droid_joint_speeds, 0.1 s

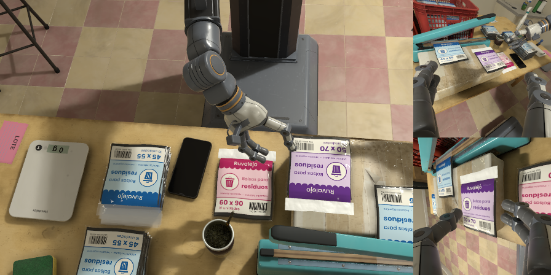R joints -8 89 159 37 -67 95, 695 59 988, 29 60 -74, 2 -78 -63, 59, tips 0 -39 146, 12 37 147, -12 37 147. L joints 53 94 32 65 -92 17, 498 398 1110, 72 -54 -43, -50 -84 21, 126, tips 0 75 145, 12 -74 147, -12 -74 147. Torso joints 676. Camera 1133 41 1900, -44 -13 -89, -12 99 -9

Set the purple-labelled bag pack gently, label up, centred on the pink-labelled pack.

[-0.36, -0.02, 0.037, -0.86, 0.07, 0.43, 0.52, 0.000, 0.000, 0.000, 0.000, 0.000, 0.000, 0.000, 0.000, 0.000, 0.00, 0.00, 0.000, 0.00, 0.00, 0.00, 0.00, 0.000, 0.000, 0.000, 0.000, 0.000, 0.000, 0.000, 0.000, 0.000, 0.000]
